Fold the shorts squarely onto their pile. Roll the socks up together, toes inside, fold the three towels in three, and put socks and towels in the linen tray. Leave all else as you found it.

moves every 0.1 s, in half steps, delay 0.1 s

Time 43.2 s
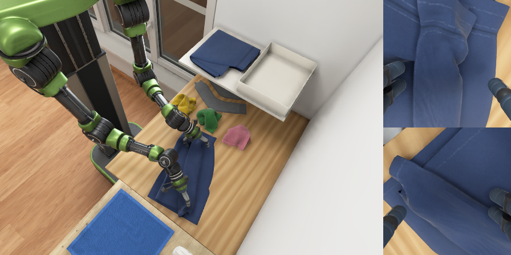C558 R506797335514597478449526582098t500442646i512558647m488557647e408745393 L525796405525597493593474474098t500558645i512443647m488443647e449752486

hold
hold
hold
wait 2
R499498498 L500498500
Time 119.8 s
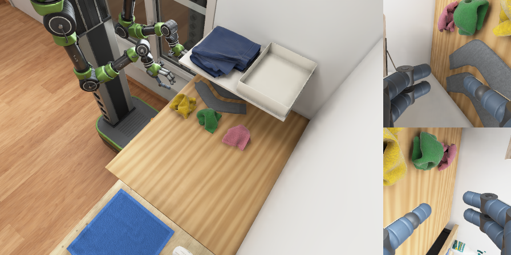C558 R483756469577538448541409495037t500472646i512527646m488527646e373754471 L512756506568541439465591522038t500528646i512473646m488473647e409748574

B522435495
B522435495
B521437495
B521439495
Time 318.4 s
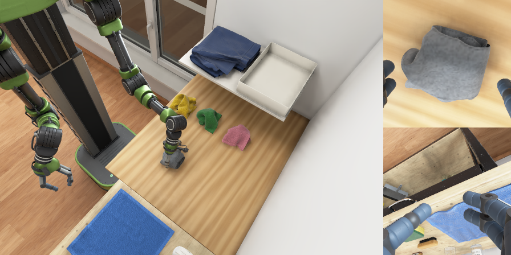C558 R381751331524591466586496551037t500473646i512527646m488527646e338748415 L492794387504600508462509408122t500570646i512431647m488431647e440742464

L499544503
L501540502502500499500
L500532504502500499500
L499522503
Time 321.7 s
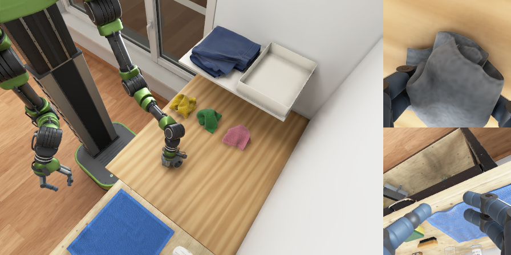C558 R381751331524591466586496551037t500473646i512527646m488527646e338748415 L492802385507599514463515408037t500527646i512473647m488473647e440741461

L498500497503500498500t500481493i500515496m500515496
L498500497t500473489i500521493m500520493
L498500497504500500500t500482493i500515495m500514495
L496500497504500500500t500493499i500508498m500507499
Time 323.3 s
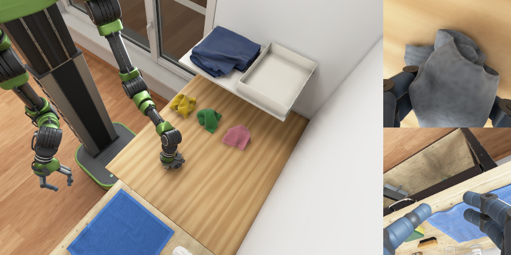C558 R381751331524591466586496551037t500473646i512527646m488527646e338748415 L491802383511596526464528411021t500518645i512479647m488481647e442738454

L496500497509500495500t500499500
hold
hold
hold
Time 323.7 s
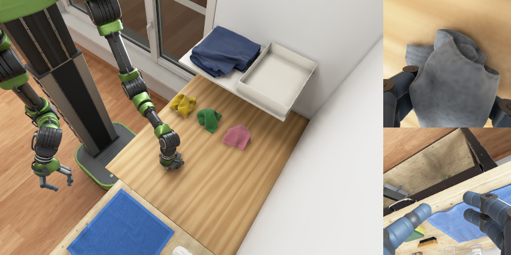C558 R381751331524591466586496551037t500473646i512527646m488527646e338748415 L490802382513594530465533412022t500519646i512479647m488481647e442738453

hold
L498488501495500503500
L498476501489500504500
L498460501482498508500
L498446501475498509500
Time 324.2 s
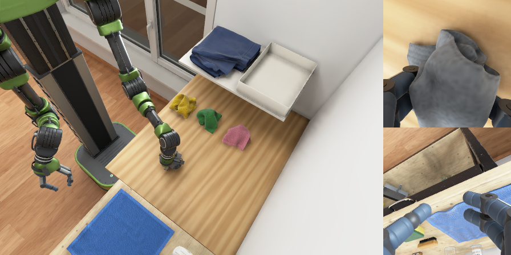C558 R381751331524591466586496551037t500473646i512527646m488527646e338748415 L490800382511596527464529411022t500519646i512479647m488481647e441739455

L501442502474496510500
L503442501472496511500
L506448499470494512500
L511454496466494512500
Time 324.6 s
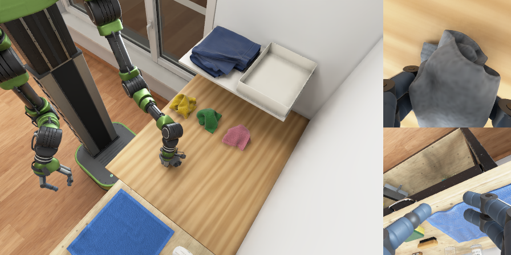C558 R381751331524591466586496551037t500473646i512527646m488527646e338748415 L490791381505599512465513407022t500519646i512479647m488481647e441741460

L520456491463492512500
L527458487463490512500
L534458483463490512500
L537458479464492513500
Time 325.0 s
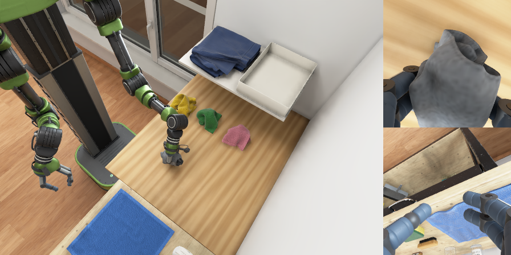C558 R381751331524591466586496551037t500473646i512527646m488527646e338748415 L494784379499600491469491405022t500519646i512479647m488481647e442742464

L538458479466492512500
L540458478467492511500
L535464480473494508500
L527472487478496506500
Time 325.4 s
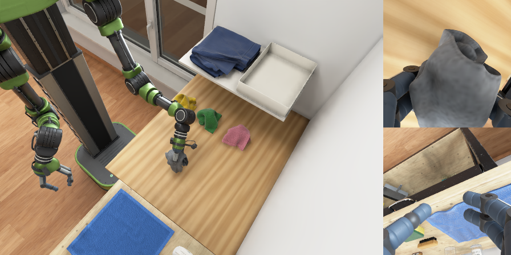C558 R381751331524591466586496551037t500473646i512527646m488527646e338748415 L500777375493596471475471408022t500519646i512479647m488481647e446741465

L515484494486496503500
hold
L500496500
hold
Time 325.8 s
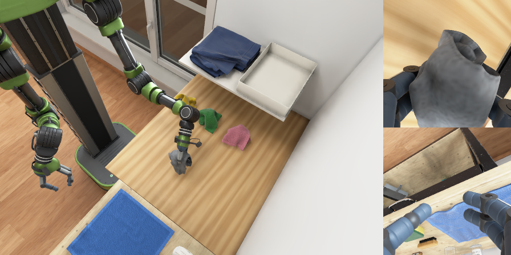C558 R381751331524591466586496551037t500473646i512527646m488527646e338748415 L503775373491593464477463410022t500519646i512479647m488481647e446741465

hold
hold
hold
hold
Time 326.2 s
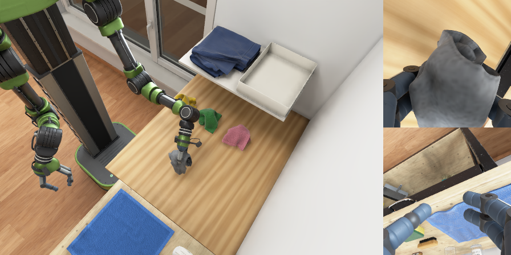C558 R381751331524591466586496551037t500473646i512527646m488527646e338748415 L503774373492593464478463410022t500519646i512479647m488481647e446741465

hold
hold
hold
hold
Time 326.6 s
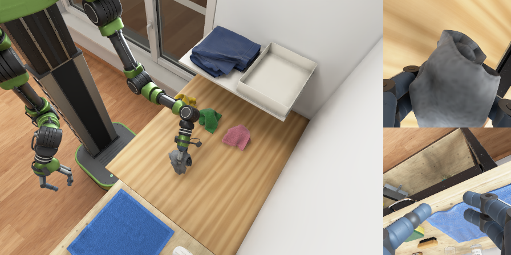C558 R381751331524591466586496551037t500473646i512527646m488527646e338748415 L503774373492593464478463410022t500519646i512479647m488481647e446741465

hold
hold
hold
hold
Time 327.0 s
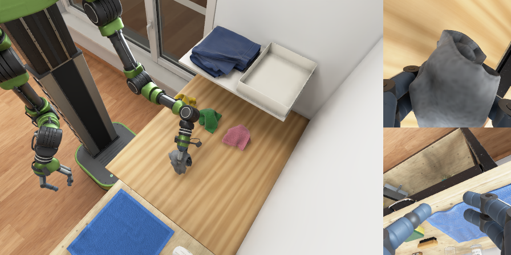C558 R381751331524591466586496551037t500473646i512527646m488527646e338748415 L503774373492593464478463410022t500519646i512479647m488481647e446741465

hold
hold
hold
hold
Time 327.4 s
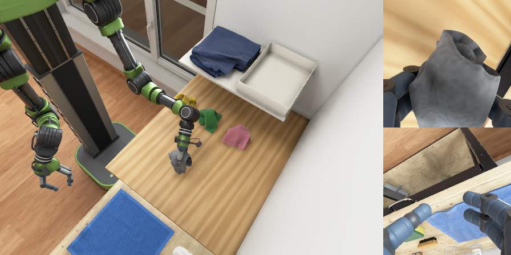C558 R381751331524591466586496551037t500473646i512527646m488527646e338748415 L503774373492593464478463410022t500519646i512479647m488481647e446741465

hold
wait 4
B501501500
B502502500
B503503500
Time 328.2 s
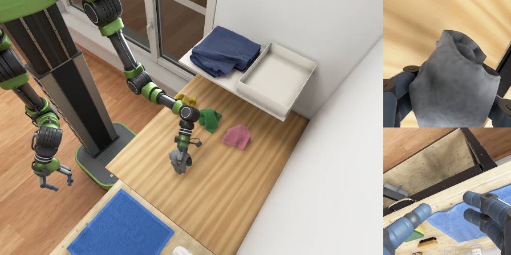C558 R381751331525591466586496551037t500473646i512527646m488527646e339748416 L503774373492593464478463410022t500519646i512479647m488481647e447741465

B504504500
B505505500
B506506500
B506506500
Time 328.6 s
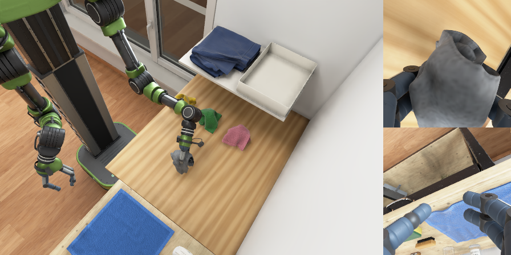C558 R384751331524591466586496551037t500473646i512527646m488527646e342748416 L506774373492593464478463410022t500519646i512479647m488481647e450741465

B507506500
L498498501 B507507500
B507507500
B507507500
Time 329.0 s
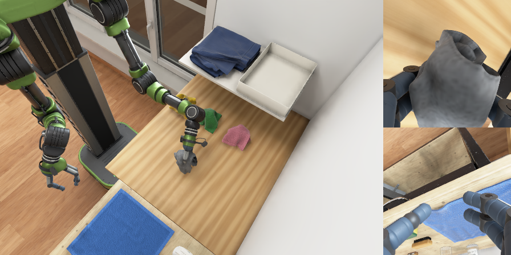C558 R388751332524591466586496551037t500473646i512527646m488527646e346748416 L511774374492593464478463410022t500519646i512479647m488481647e454741466

B508507500
B507507500
B507506500
B506505500
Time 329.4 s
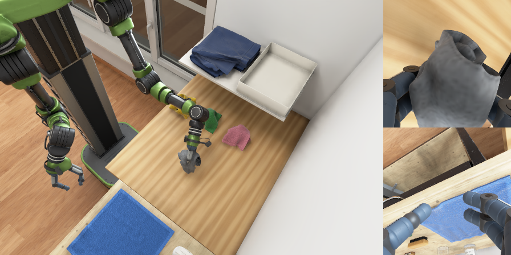C558 R393751332524591466586496551037t500473646i512527646m488527646e350748416 L516774374492593464478463410022t500519646i512479647m488481647e459741466

B505505500
B504505500
B504504500
B503502500
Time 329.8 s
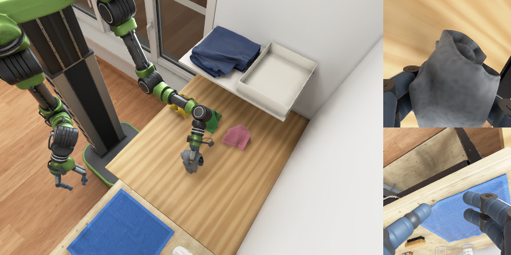C558 R396751332524591466586496551037t500473646i512527646m488527646e353748417 L518774374492593464478463410022t500519646i512479647m488481647e461741466

B502501500
hold
B501501500
B502502500
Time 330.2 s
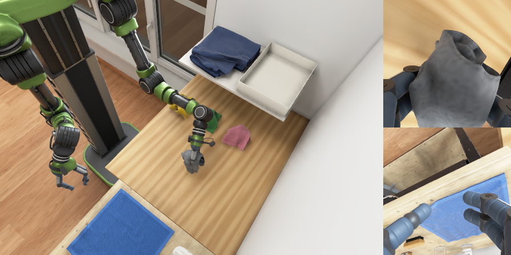C558 R396751332524591466586496551037t500473646i512527646m488527646e354748417 L519774374492593464478463410022t500519646i512479647m488481647e462741466

B503503500
B504504500
B505505501
B506506500
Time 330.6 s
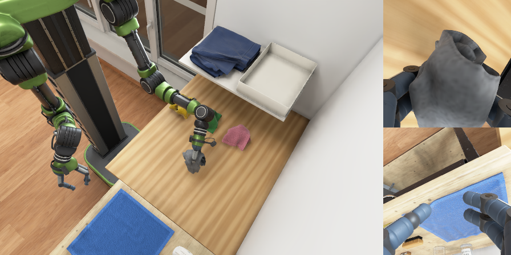C558 R399751332524591466586496551037t500473646i512527646m488527646e357748417 L521774374492593464478463410022t500519646i512479647m488481647e465741466

B506506500
B507506500
B507507500
B507507500
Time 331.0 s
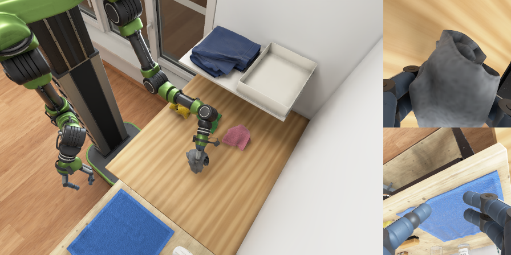C558 R403751333524591466586496551037t500473646i512527646m488527646e361748417 L525774375492593464478463410022t500519646i512479647m488481647e469741466

B507507500
B507506500
B506505500
B505505500
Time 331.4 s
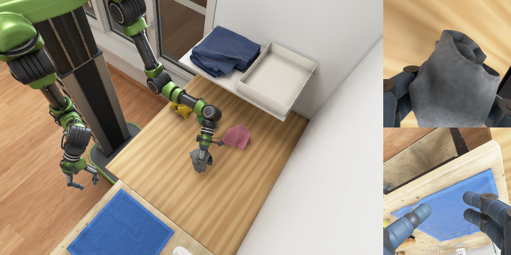C558 R407751333524591466586496551037t500473646i512527646m488527646e365748417 L530775375492593464478463410022t500519646i512479647m488481647e473741467

B504504500
B503503500
hold
B501501500
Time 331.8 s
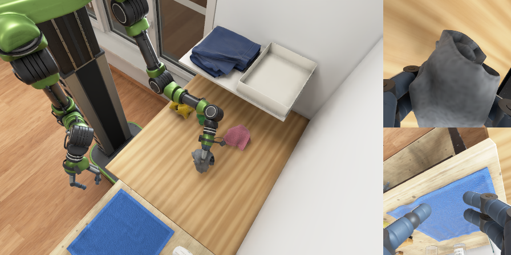C558 R409751333524591466586496551037t500473646i512527646m488527646e366748417 L531774375492593464478463410022t500519646i512479647m488481647e474741467

L498498501
hold
hold
hold
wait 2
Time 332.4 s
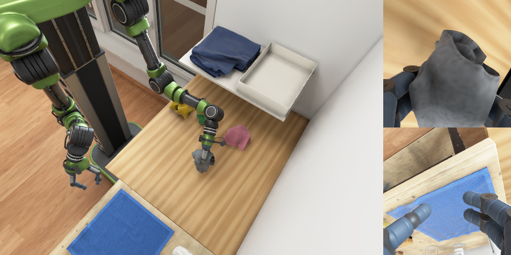C558 R409751333524591466586496551037t500473646i512527646m488527646e367748417 L531774375492593464478463410022t500519646i512479647m488481647e475741467

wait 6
L498508501498498501500
L498518501494496501500
L500532500489494501500
L501540497486494503500
L501546493481492504500
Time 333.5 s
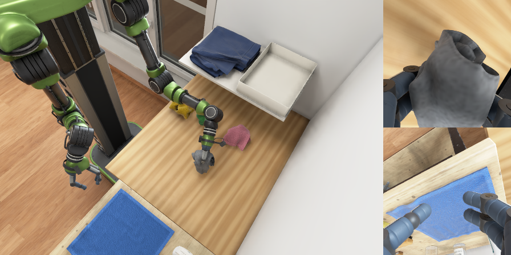C558 R409751333524591466586496551037t500473646i512527646m488527646e367748417 L531778375492591460480459411022t500519646i512479647m488481647e473742468

L500548488480490505500
L500544479481492504500
L499540473481494504500
L495534466483494503500
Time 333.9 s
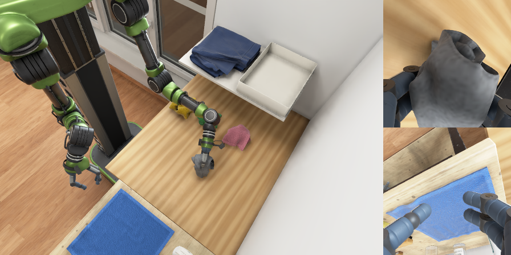C558 R409751333524591466586496551037t500473646i512527646m488527646e367748417 L532786372492586450485450415022t500519646i512479647m488481647e473742469

L492528461485496502500
L493524458485496502500
L492524457485496502500
L493526458485496502500
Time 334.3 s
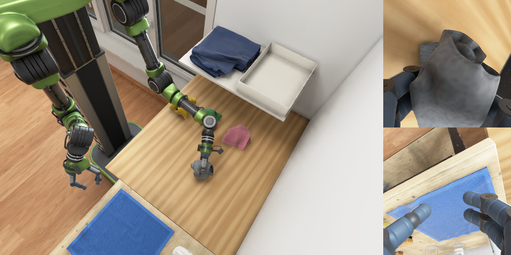C558 R409751333524591466586496551037t500473646i512527646m488527646e367748417 L531791365492581443488442420021t500519646i512479647m488481647e474741467

L492530461485498502500
L495530462485498502500
L494530464485500502500
L496526468488500502500
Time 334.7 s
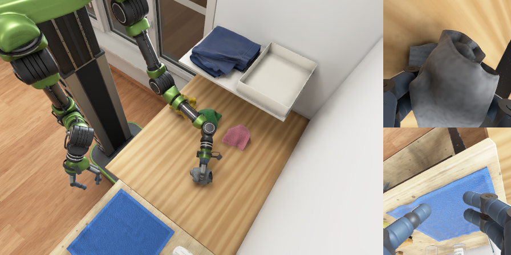C558 R409751333524591466586496551037t500473646i512527646m488527646e367748417 L530796358492576436489435425021t500519646i512479647m488481647e477739463

L496520477489500501500
L497512486
hold
hold
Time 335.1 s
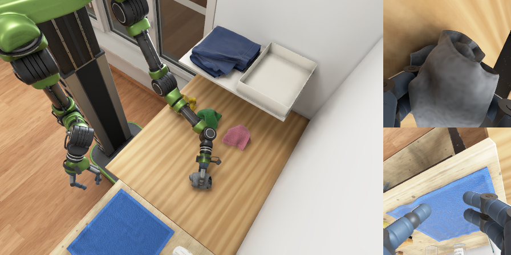C558 R409751333524591466586496551037t500473646i512527646m488527646e367748417 L530799354491572432490431428021t500519646i512479647m488481647e479736459

hold
hold
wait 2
L499498507515500498500t500502500i500499500m500498500
L500496512529500495500t500515501i500487501m500485501
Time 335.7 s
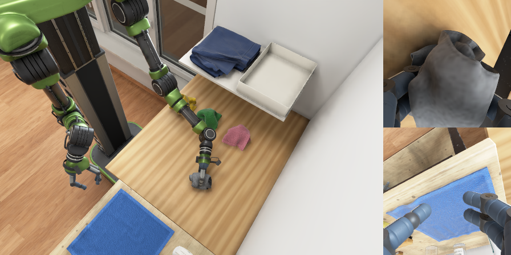C558 R409751333524591466586496551037t500473646i512527646m488527646e367748417 L530800353491573432490431428021t500519646i512480647m488481647e479736459

L501496513534500495500t500529500i500473500m500472500
L501494513529500495500t500531499i500471499m500469499
L500496512523500496500m500478499
L501498513519500496500t500511499i500484499m500484499
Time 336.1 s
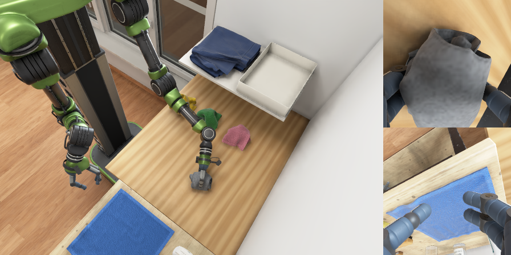C558 R409751333524591466586496551037t500473646i512527646m488527646e367748417 L530799355493583445488445417071t500546646i512458647m488458647e478737459

L501502513517500497500i500487499m500487499
L501502513517500497500i500489499m500488499
L501502513515500498500i500490499m500490499
L501502513513500499500i500492499m500491499
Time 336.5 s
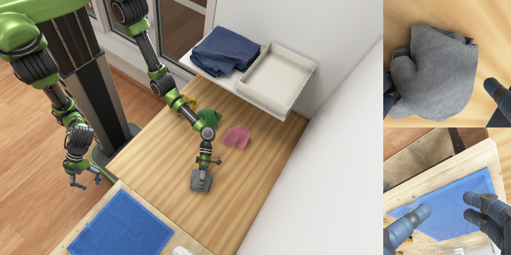C558 R409751333524591466586496551037t500473646i512527646m488527646e367748417 L530798357494589454487454412088t500553646i512448646m488448646e477737459

L499502514511500499500
L499502514511500499500m500495499
L498500513511500499500i500498500m500498500
L498500513509500500500i500500501
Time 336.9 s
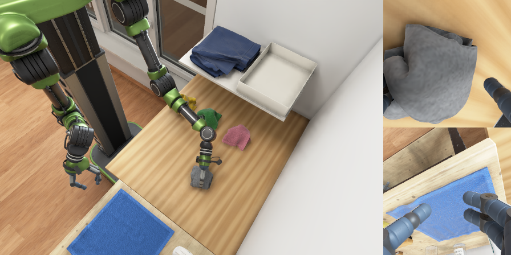C558 R409751333524591466586496551037t500473646i512527646m488527646e367748417 L531799359495592461487460409093t500553646i512443646m488443646e477737459

L500498512509500500500i500501500m500501500
L501498513508500498500i500503500m500502500
L501496513508500498500i500503500m500503501
L501498513506500499500i500504501m500504501
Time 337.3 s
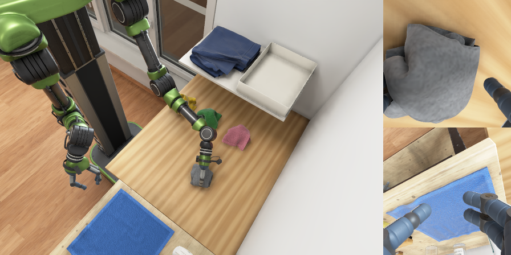C558 R409751333524591466586496551037t500473646i512527646m488527646e367748417 L531799361496594466487465407092t500553646i512444646m488444646e477737459

L500498512506500499500m500504501
L501498511506500499500m500503500
L501496511506500499500i500501500
L501496513506500499500
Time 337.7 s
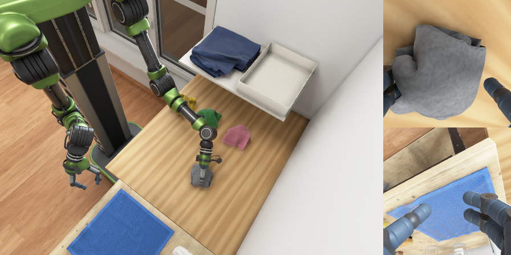C558 R409751333524591466586496551037t500473646i512527646m488527646e367748417 L531799363496595469487469406089t500553646i512447647m488447647e476737459

L501496513506500499500
L501498513
L501498513504500500500
L500498512504500500500
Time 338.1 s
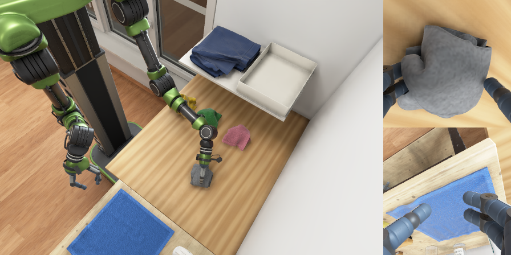C558 R409751333524591466586496551037t500473646i512527646m488527646e367748417 L531799365497596472487472405088t500553646i512448647m488448647e476738460

L500498509
hold
L499498503
hold
